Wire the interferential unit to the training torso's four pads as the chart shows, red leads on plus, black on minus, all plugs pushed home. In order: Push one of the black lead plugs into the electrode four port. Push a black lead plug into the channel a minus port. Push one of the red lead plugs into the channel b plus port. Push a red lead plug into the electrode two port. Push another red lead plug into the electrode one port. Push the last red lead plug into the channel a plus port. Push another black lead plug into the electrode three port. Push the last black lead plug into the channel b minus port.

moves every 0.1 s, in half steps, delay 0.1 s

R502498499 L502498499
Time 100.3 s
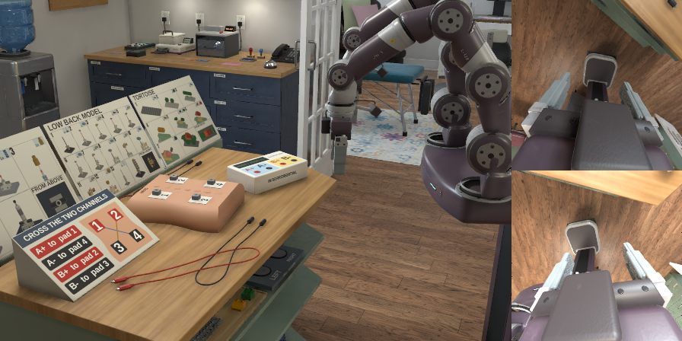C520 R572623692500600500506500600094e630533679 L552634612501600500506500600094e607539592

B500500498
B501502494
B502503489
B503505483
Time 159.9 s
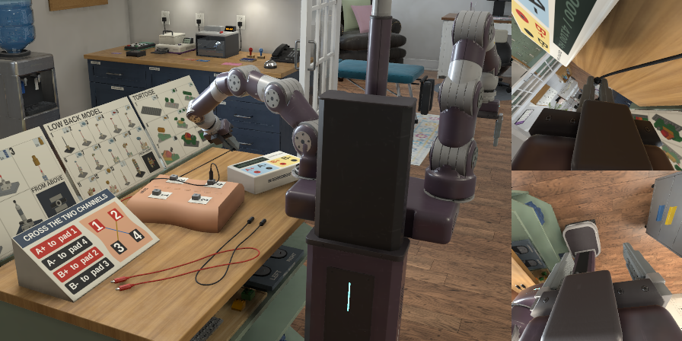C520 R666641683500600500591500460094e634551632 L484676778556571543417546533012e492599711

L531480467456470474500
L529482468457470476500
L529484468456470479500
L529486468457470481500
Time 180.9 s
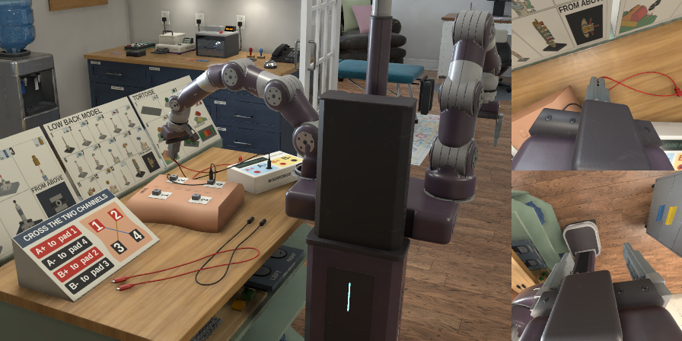C520 R666641683500600500591500459094e634550632 L426681755480593530579497561002e487594701

L446550457502488508500
L457538466502490508500
L471524476501494506500
L482512486502496504500
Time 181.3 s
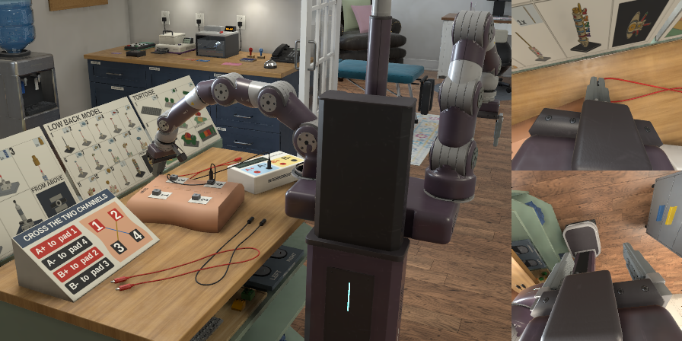C520 R666641683500600500591500459094e634550632 L414693746473592528574500568002e480603698

L490504494
hold
hold
hold
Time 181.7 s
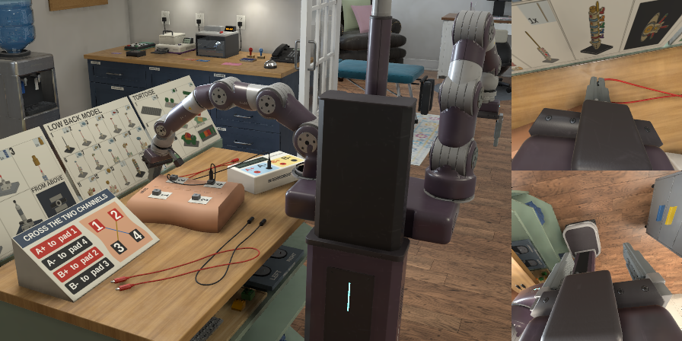C520 R666641683500600500591500459094e634550632 L411695744472592529572501569002e479606697

L502500499
L502502499500500500528
hold
hold
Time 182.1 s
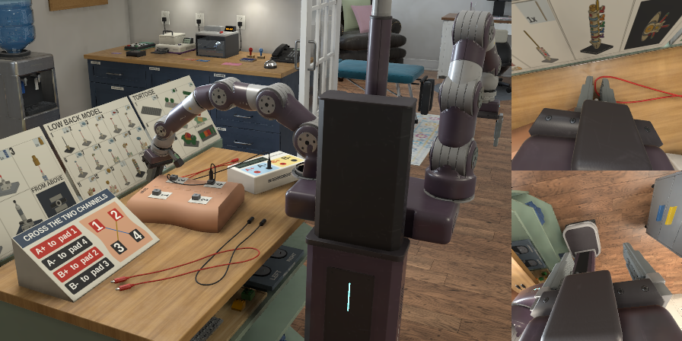C520 R666641683500600500591500460094e634550632 L411696744472592529572501569029e479606697

hold
L502492499
L503468496497500499500
L509440496496500495500
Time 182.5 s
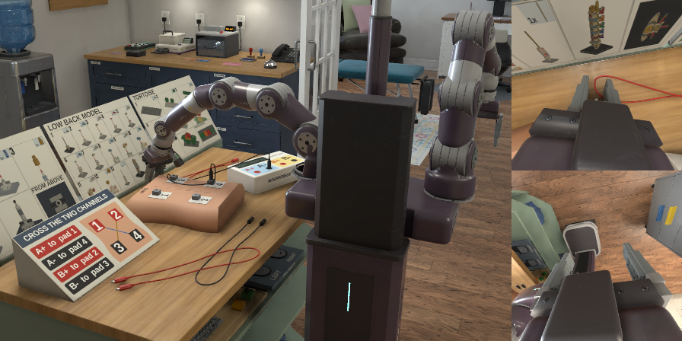C520 R666641683500600500591500459094e634550632 L411695744472592528572501569030e479606697

L524424504495496489500
L541426516497490484500
L556450533505480478500
L565478546516468472500
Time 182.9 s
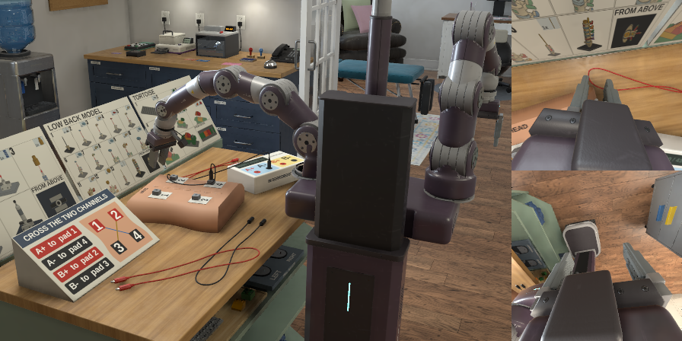C520 R666641683500600500591500459094e634550632 L417680747478594525569497573030e482597698

L565494551521462470500
L561498548522462467500
L558500545520462468500
L558502545519460466500
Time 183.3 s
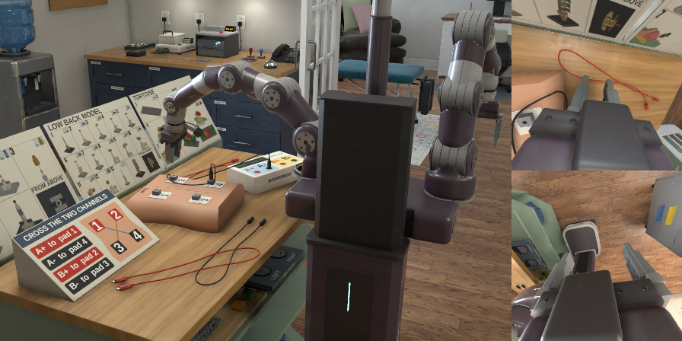C520 R666641683500600500591500460094e634550632 L430679757491594534543473586030e485594700

L556502546518460464500
L553502545516462465500
L552504544514462464500
L552504544513462463500
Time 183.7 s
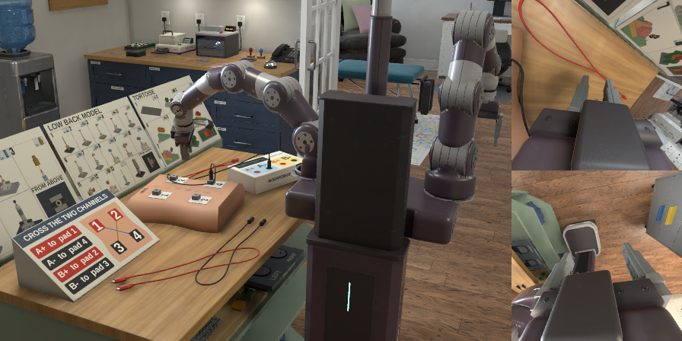C520 R666641683500600500591500459094e634550632 L441680767502590543508457590030e487594703

L550504544512462461500
L550506543510464462500
L550506543510462462500
L550506543508462461500
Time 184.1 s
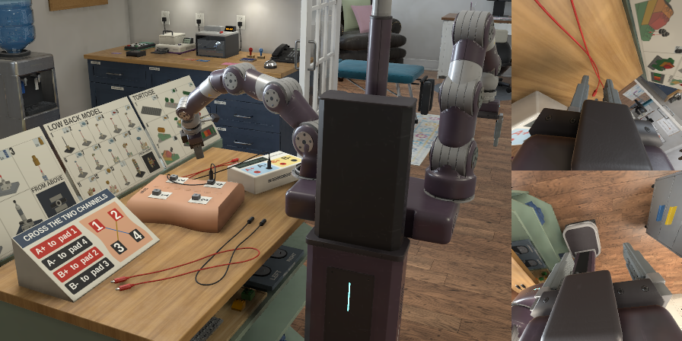C520 R666641683500600500591500459094e634550632 L452682776513585551471454584030e489596706

L547506542505464460500
L547506542505464460500
L547508542505464460500
L547510542505466460500
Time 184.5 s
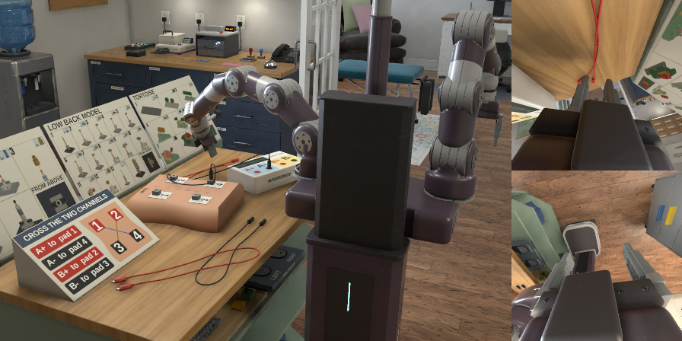C520 R666641683500600500591500459094e634550632 L461683785521578558437465570030e490599710

L547510542502466459500
L545510543502466459500
L541512538500470464500
L535512532500476469500
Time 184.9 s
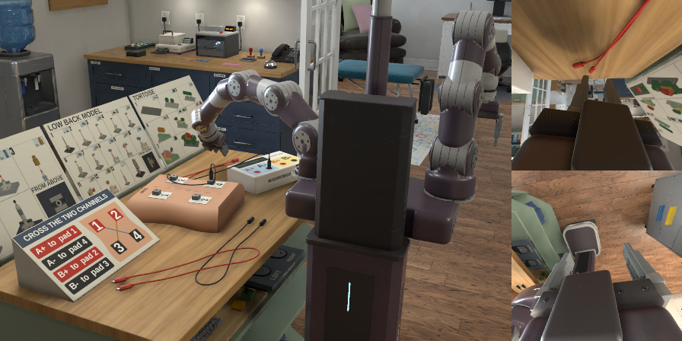C520 R666641683500600500591500459094e634550632 L471686794528571565415487551030e492603714

L529512524500484478500
L520512515501490488500
L511506508
hold
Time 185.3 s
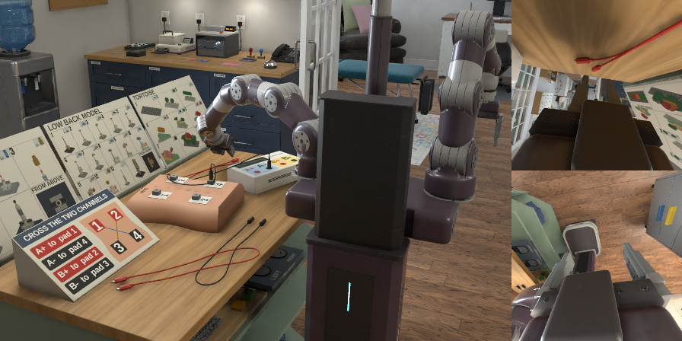C520 R666641683500600500591500460094e634550632 L476689799530567568409499541030e493607717

L501498497500500500500
hold
L502498499
L509502514500498500500
L514510529
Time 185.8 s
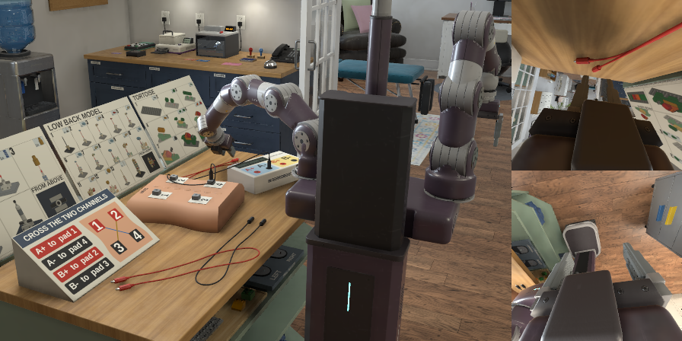C520 R666641683500600500591500459094e634550632 L477690800530567568409500541030e494608717

L519520540502496499500
L522526545502494499500
L518530538
L514526529
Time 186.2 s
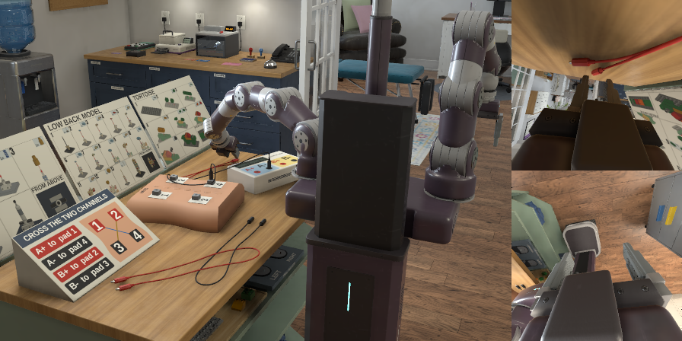C520 R666641683500600500591500459094e634550632 L481695809529567569408500538030e496614722

L510522515500498500500
L506514508
L503508501
L499504498
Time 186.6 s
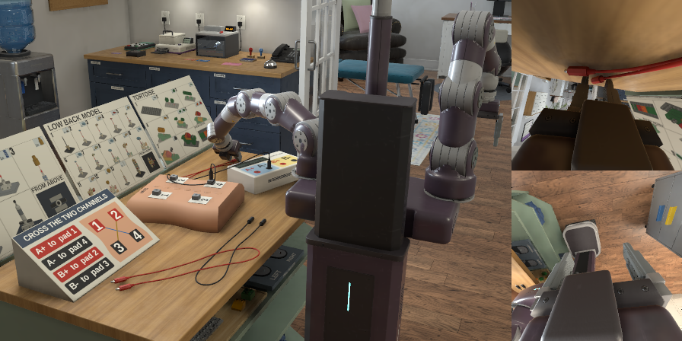C520 R666641683500600500591500460094e634550632 L482700812528567569407500537030e497620725

hold
hold
hold
L501500497501498502470
hold
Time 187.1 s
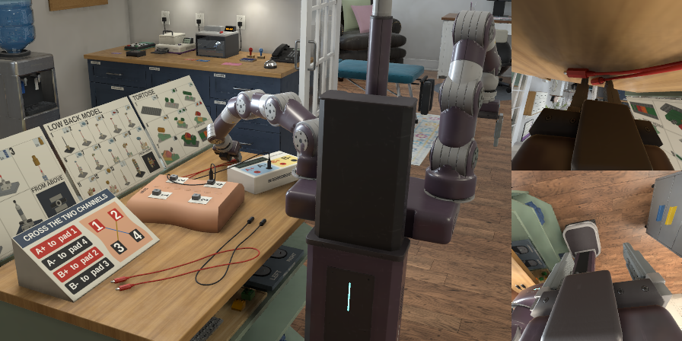C520 R666641683500600500591500459094e634550632 L482700812528567569407501537030e497621725

hold
hold
hold
hold
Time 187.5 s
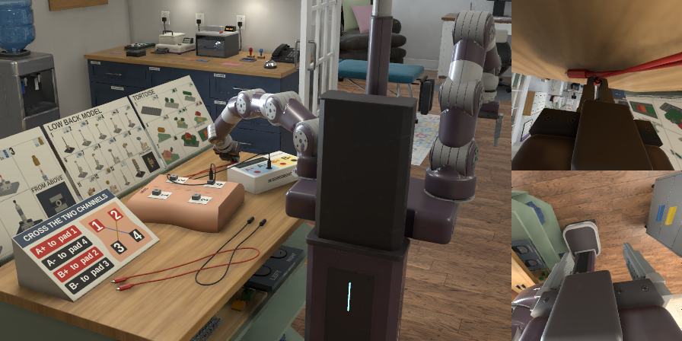C520 R666641683500600500591500460094e634550632 L482700812527567569407500537012e498621725

L506478490
L514454482501502506500
L525432470503504516500
L535424458506504526500
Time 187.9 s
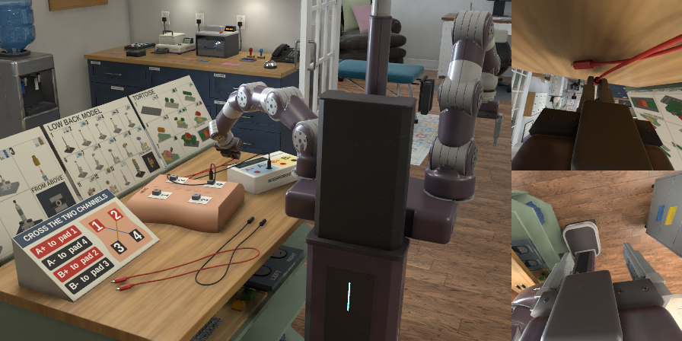C520 R666641683500600500591500460094e634550632 L484695810525567570407496537012e499615724

L541420451505506538500
L546424449502508546500
L547426446499510552500
L548430443493510554500
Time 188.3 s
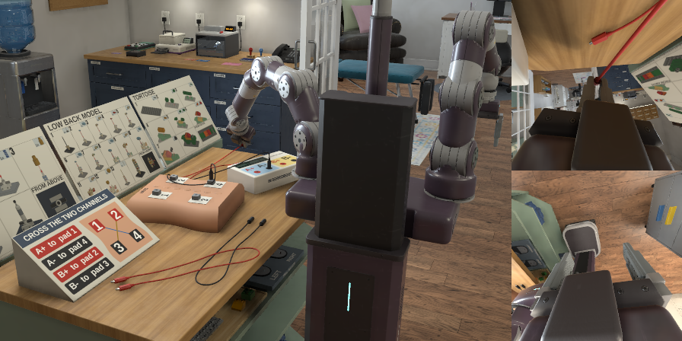C520 R666641683500600500591500459094e634550632 L492679800508569572414468540012e510593715

L549436441487510555500
L547442441482510553500
L544446445476512552500
L542452449472512552500
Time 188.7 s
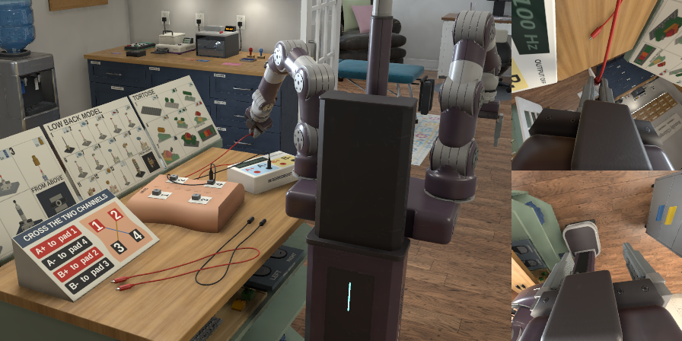C520 R666641683500600500591500459094e634550632 L501666788485574566436442550012e526578702

L541458451468512549500
L537464453466512543500
L535472454461514539500
L535476454458514538500
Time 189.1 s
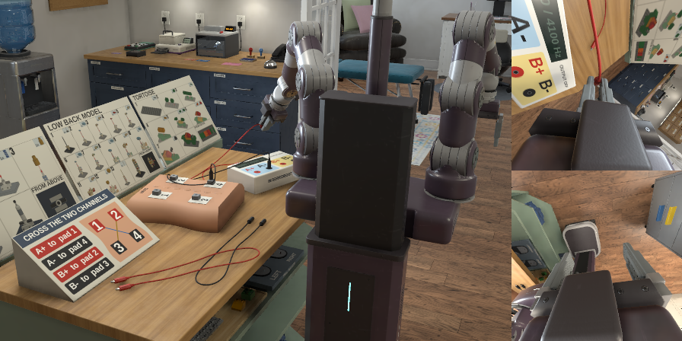C520 R666641683500600500591500460094e634550632 L509657778464578551463438569012e536564698

L535480454456514537500
L535484454454516533500
L534490455452516530500
L532498456450516529500
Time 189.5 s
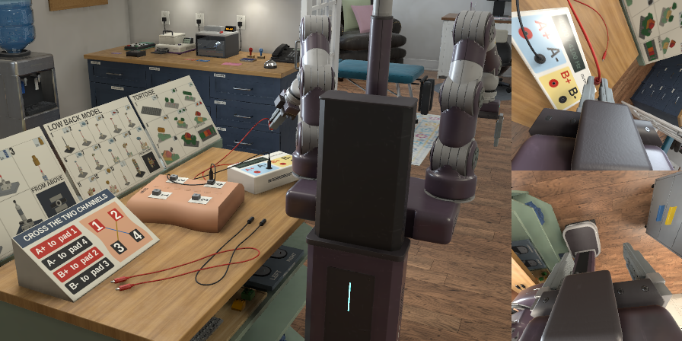C520 R666641683500600500591500460094e634550632 L516653769448580531486457589012e543560699

L532512456448516525500
L531528458451514522500
L527552465460512517500
L520570472472508511500
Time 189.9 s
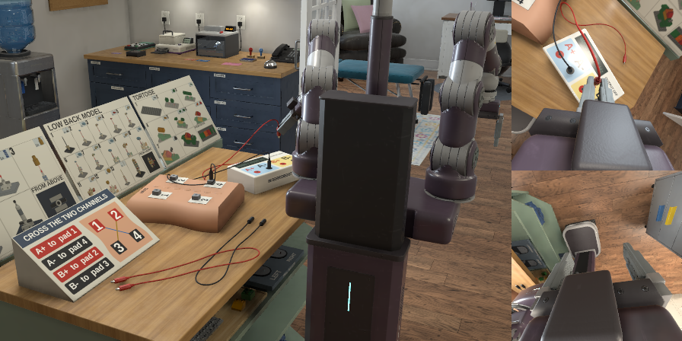C520 R666641683500600500591500459094e634550632 L523657760436576509502490599012e550563704

L512566483485504505500
L505548491
L503524496
L501508497
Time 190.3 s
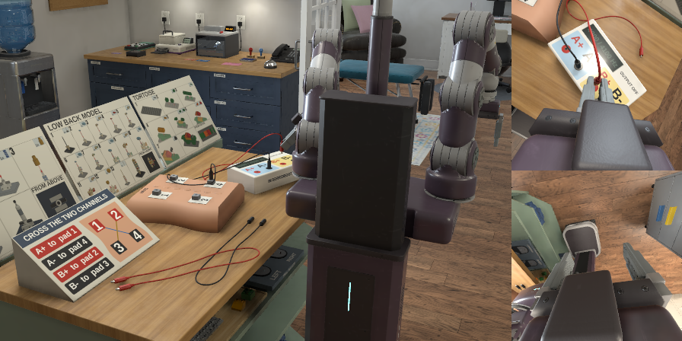C520 R666641683500600500591500460094e634550632 L525670757433574503505500600012e554571713

hold
hold
hold
hold
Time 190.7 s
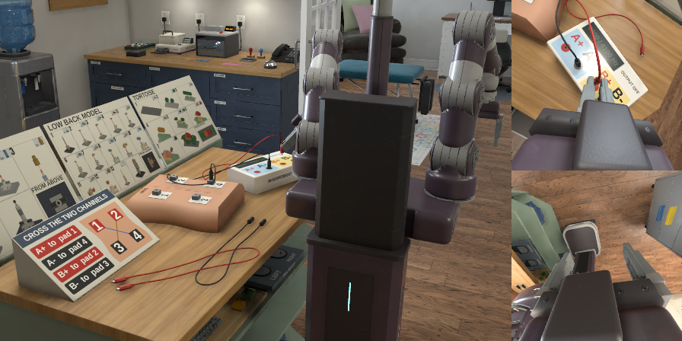C520 R666641683500600500591500459094e634550632 L525670757433575504505500600012e554572713

L499498498
L496498497
hold
hold
hold
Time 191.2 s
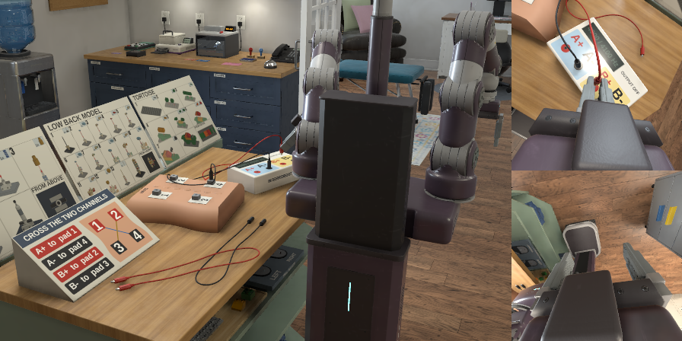C520 R666641683500600500591500459094e634550632 L525670757433575504505500600012e554572713

L501508497
L504518498
L504524500
L504526500
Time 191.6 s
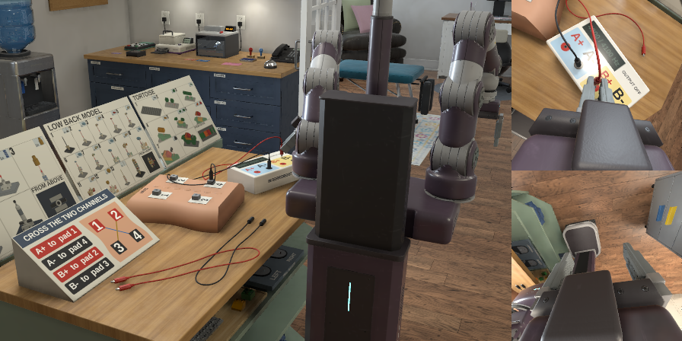C520 R666641683500600500591500459094e634550632 L525672757433575504505500600012e554573714

L501520497
L500516496
L498512496
L500510500
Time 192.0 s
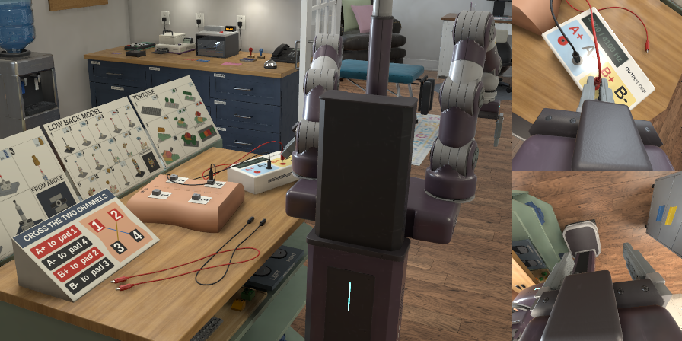C520 R666641683500600500591500460094e634550632 L526677757433574504505500600012e555576717

L500508500
L501508497
L499508498
hold
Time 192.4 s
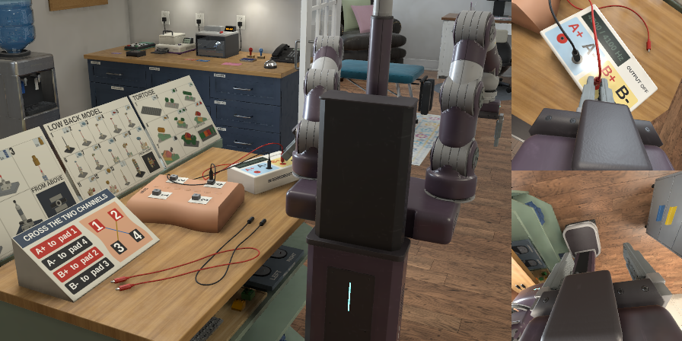C520 R667641683500600500591500459094e634550632 L526679757433574504505499600012e556577718

hold
L497510499
L497518499
L497522499
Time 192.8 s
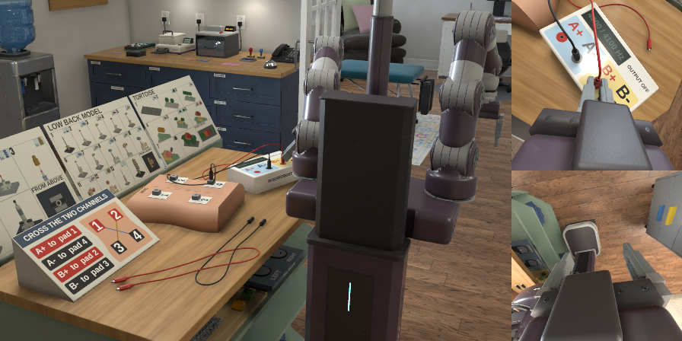C520 R667641683500600500591500459094e634550632 L526680757433574504505500600012e556578718

L497524499
hold
hold
L496518497
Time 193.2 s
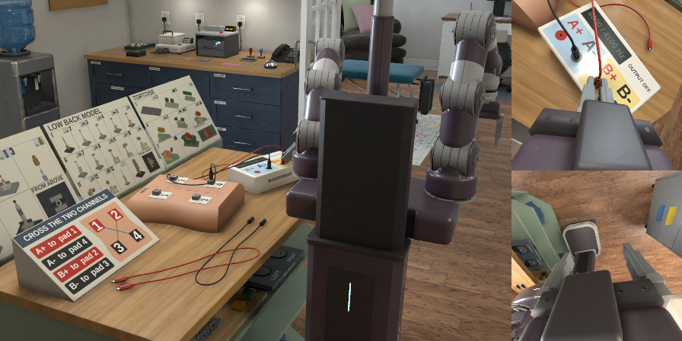C520 R667641682500600500591500460094e634550632 L526681757432573504505499600012e556580720

hold
hold
L496508497
L496498497
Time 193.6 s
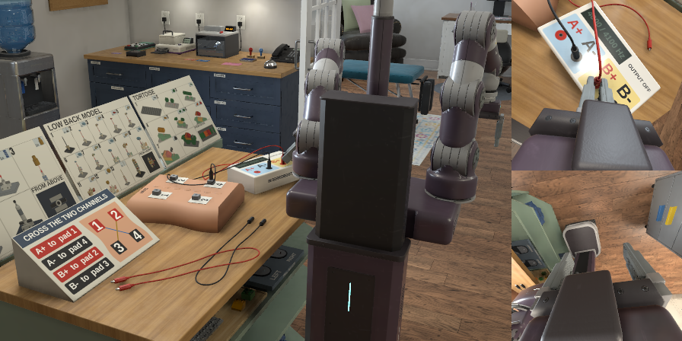C520 R667641682500600500591500459094e634550632 L526681757432573504505499600012e557580720

hold
L496496497499500498500
hold
hold
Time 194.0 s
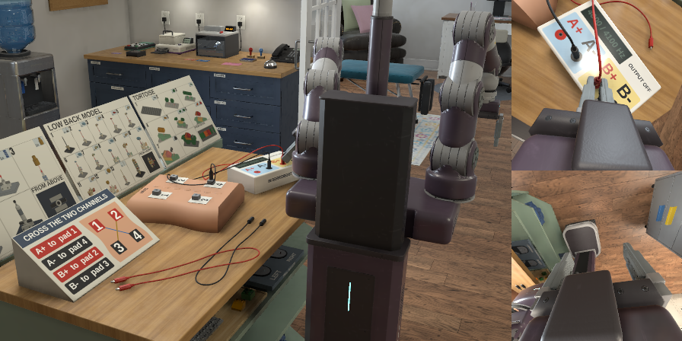C520 R667641683500600500591500459094e634551632 L526681757434575504505500600012e556579719

L496500497
L496502497501500502518
hold
hold
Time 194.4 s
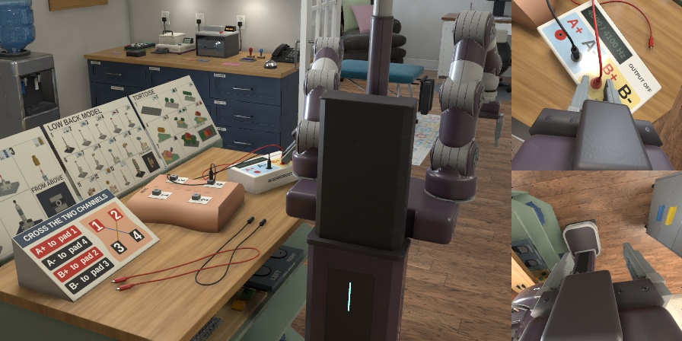C520 R667641683500600500591500459094e634550632 L526681757434575504506500600030e556579719

hold
L505496497
L528484498499500498500
L552470497498500492500
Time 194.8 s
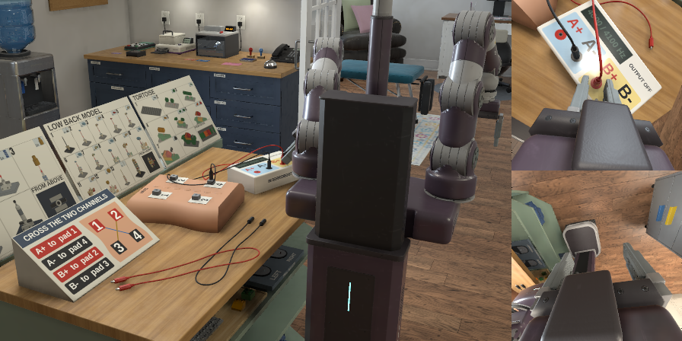C520 R666641683500600500591500460094e634550632 L527681757433575504506500600030e556579719

L569460495498500479500
L576456492499500465500
L564462494498500454500
L545464496498500450500
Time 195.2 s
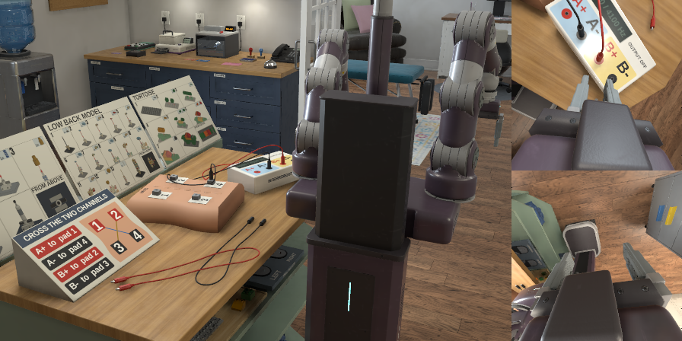C520 R667641683500600500591500460094e634550632 L541673756448585503506500600030e558572712

L538438500499500461500
L534408501499500480500
L522392505498510501500
L507394510499520516500
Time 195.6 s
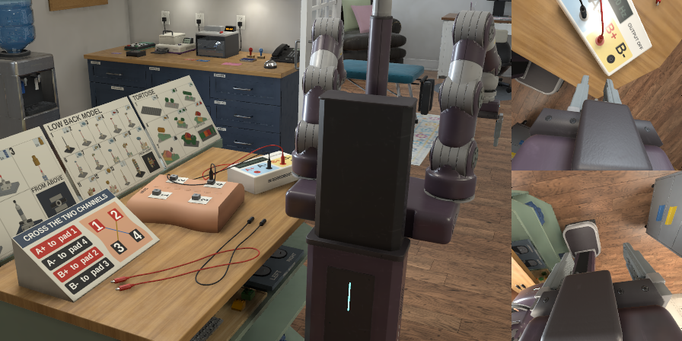C520 R666641683500600500591500459094e634550632 L549658756467594503507499600030e553562702

L493412512501528529500
L482434513501534539500
L476454514501538544500
L473464513501538544500
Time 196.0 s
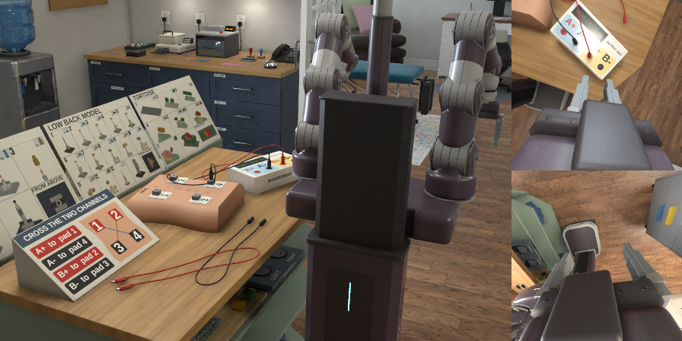C520 R667641683500600500591500459094e634550632 L547641759449585513529503596030e555558695

L472470511500536545500
L470474512499534547500
L470480512499532549500
L469484510499532549500
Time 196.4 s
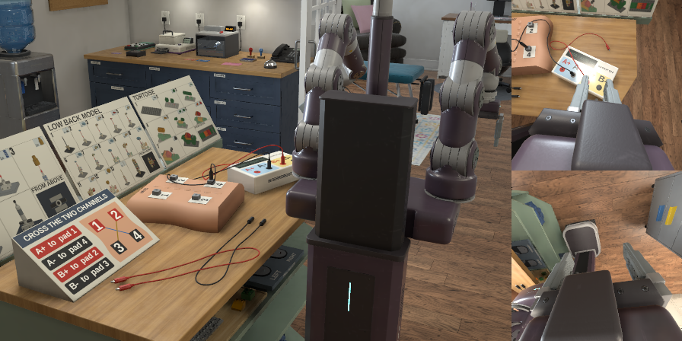C520 R667641683500600500591500460094e634550632 L541636763430565529550516585030e557558694

L469486510497530548500
L469488510498528550500
L470490512498528550500
L470492512496528551500
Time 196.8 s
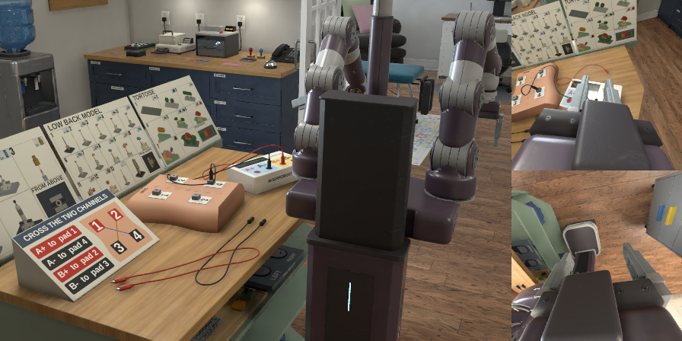C520 R667641683500600500591500459094e634550632 L535633765419538545558538572030e560561696

L469494510496524551500
L468496511495524554500
L468496511495524554500
L469496510497522553500
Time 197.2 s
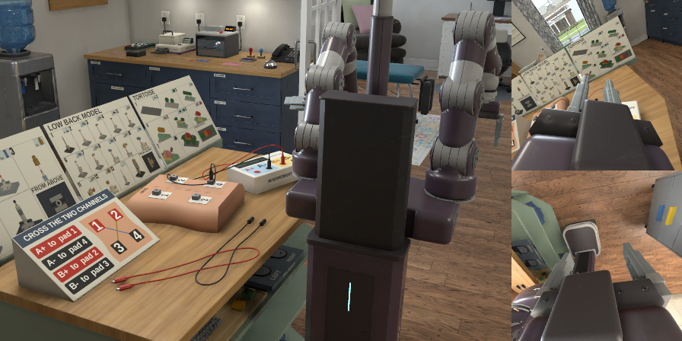C520 R667641683500600500591500460094e634550632 L529632768420509559552561560030e561566702

L469498510497520553500
L469500510495520554500
L467500509494520556500
L467502509496520555500
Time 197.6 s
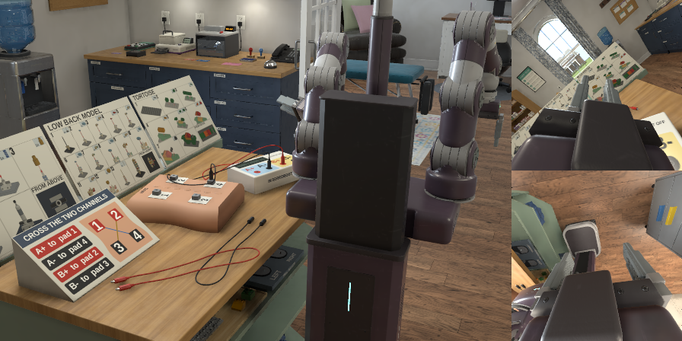C520 R667641683500600500591500459094e634550632 L522632771432483571532580551030e558574712

L469502509495518554500
Re500498500 L469504510495518554500e424550530
Re500496500 L469504510494518552500e414550493
Re502498504 L470504508495516549500e416546465
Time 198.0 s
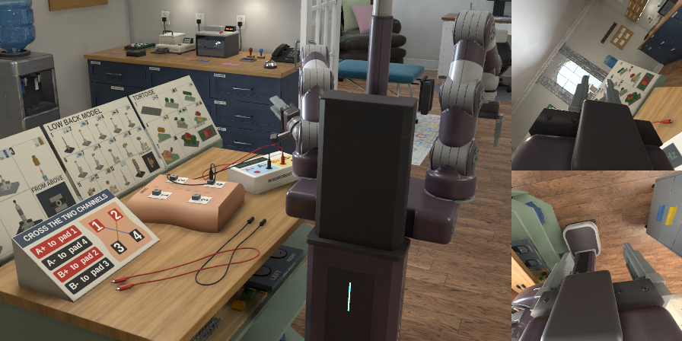C520 R666641683500600500591500460094e634550632 L516633775453463580505589545030e545585721

Re502500504 L472502507495514549500e422540462
Re499500503 L473504509493516550500e423534469
Re502500499 L473506509493516550500e423528469
Re502500499 L471508510494516552500e427526464
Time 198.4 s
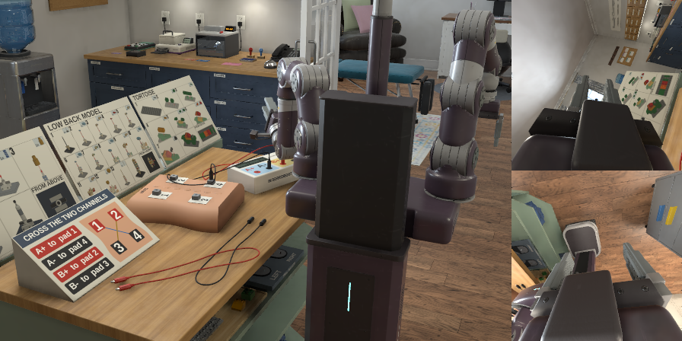C520 R666641683500600500591500459094e635550632 L511634777478453586478588542030e529593715

Re502500499 L471510510492516553500e433522463
L470512508490516554500
L469514509490518556500
L469514510489518554500
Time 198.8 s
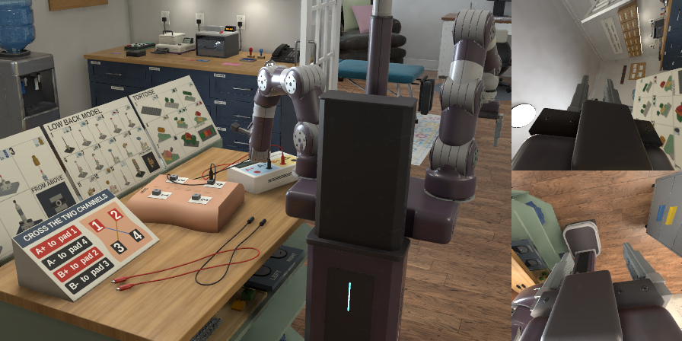C520 R666641683500600500591500460094e635550632 L505637779506454589452576543030e514598708

L469516510489518554500
L469518510489518554500
L469520510488518553500
L469522510488518553500
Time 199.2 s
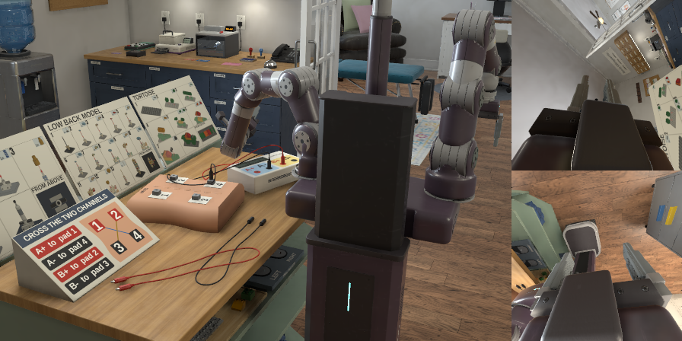C520 R666641683500600500591500460094e635550632 L498641782535469588431556547030e503600704

L469524510488520553500
L470528512485520552500
L470530512482520551500
L470534512482520551500
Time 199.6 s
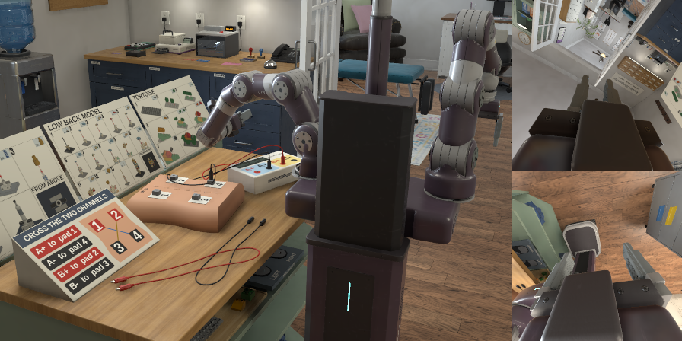C520 R666641683500600500591500460094e634550632 L492647785556494583422532554030e496602703

L470538512482520549500
L469544513482522549500
L467554514479522548500
L469564513478522546500
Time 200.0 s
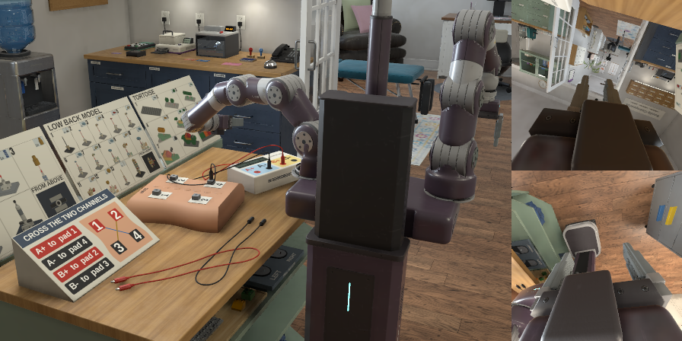C520 R666641683500600500591500460094e635550632 L485657789565526571425511565030e491605706

L469584515476520543500
L469602515478518537500
L476604510485512525500
L487590506493506512500
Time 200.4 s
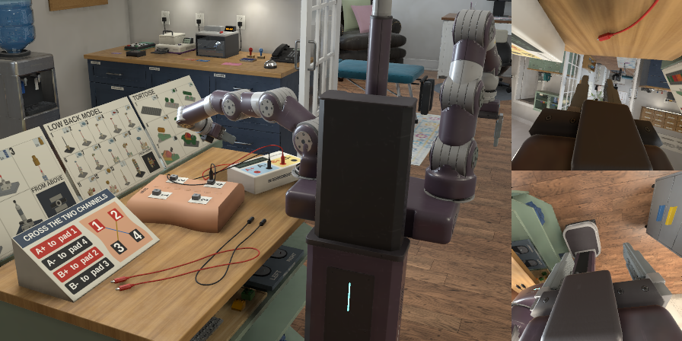C520 R666641683500600500591500460094e635550632 L478676792563555554434501575030e487619713

L496566502498502505500
L500544500
L501520497
L503506496
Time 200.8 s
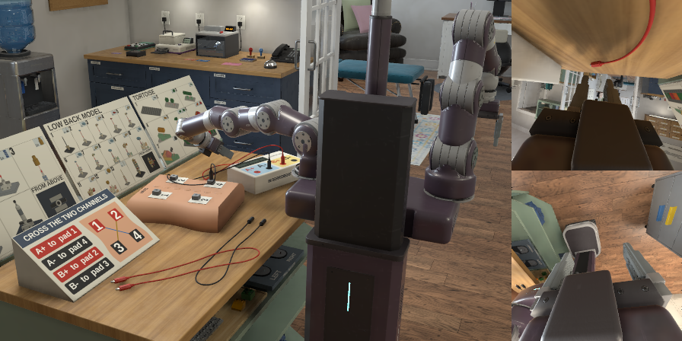C520 R666641683500600500591500460094e635550632 L476689792562559552436500577030e486633715

hold
hold
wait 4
L504496498
hold
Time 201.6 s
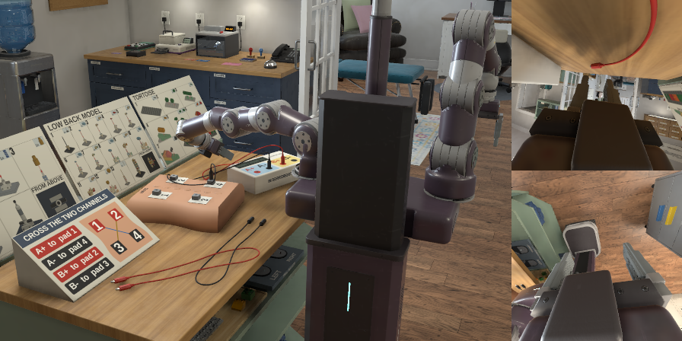C520 R666641683500600500591500460094e635550632 L477690792562558552435500576030e486633715

hold
L501498497
L507500501500500500508
L520506513500502500500
L533514522500506500500
